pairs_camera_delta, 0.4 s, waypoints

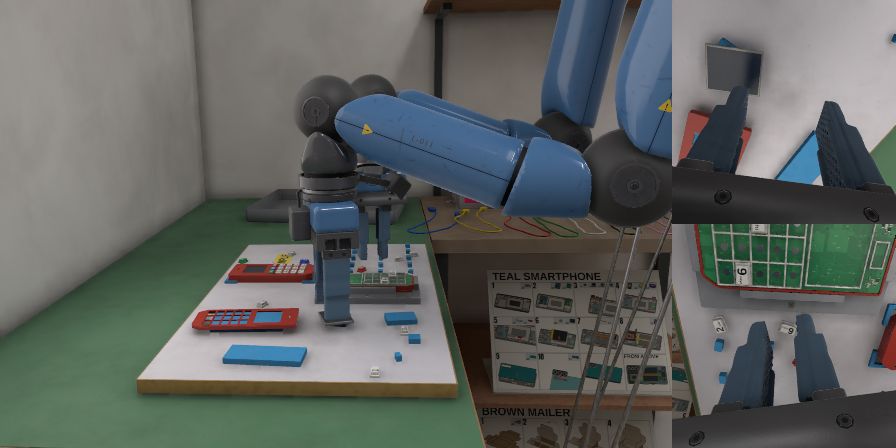R 56 39 955, 2 97 23, -99 6 -15, 20. L -5 90 747, 2 97 22, 19 22 -96, 52. Base. Camera 322, -3 -97 -22

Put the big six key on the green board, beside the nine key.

R: position x=-2 y=+7 z=+17 rotation rx=+0.7 ry=+27.8 rz=+6.3 | base forward=+0 left=+0 turn_left=+0.0
